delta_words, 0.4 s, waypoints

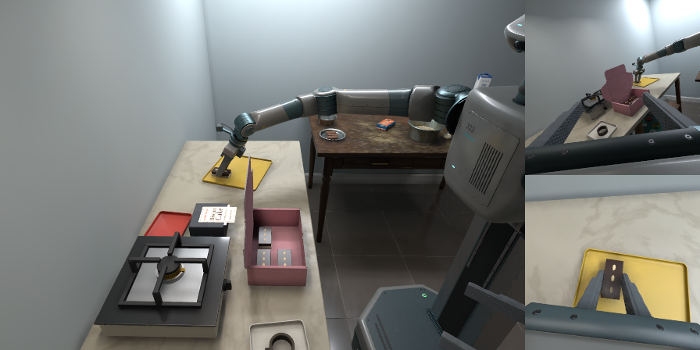R -185 716 1118, -44 88 15, 31 0 95, 38. L 309 460 288, -71 7 70, 70 13 70, 128. Base. Camera 740, -1 55 83, 100 1 0

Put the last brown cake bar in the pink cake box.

R right 13 up 66 near 11 ccw 4 close 1 L right 0
